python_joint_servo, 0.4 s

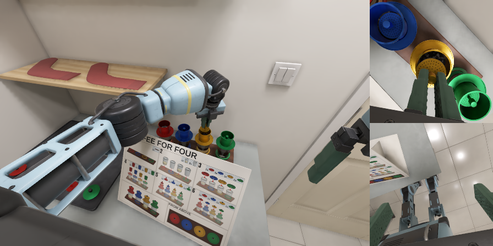R joints 129 50 -77 128 -58 104 -88, 300 -198 414, 0 0 -100, -14 -99 0, 110. L joints 99 1 -83 43 -108 88 73, 640 64 194, 14 9 -99, 51 -86 0, 10. Torso joints 487. Base. Head 15 40. Camera 135 21 620, 74 20 -64, 26 -97 0
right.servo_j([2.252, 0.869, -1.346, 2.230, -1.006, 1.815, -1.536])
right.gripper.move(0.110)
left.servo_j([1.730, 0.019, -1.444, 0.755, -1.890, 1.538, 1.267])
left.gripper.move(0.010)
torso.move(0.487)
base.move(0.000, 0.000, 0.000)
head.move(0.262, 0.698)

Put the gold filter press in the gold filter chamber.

left.servo_j([1.727, 0.004, -1.447, 0.727, -1.894, 1.526, 1.259])
left.gripper.move(0.000)
head.move(0.259, 0.698)
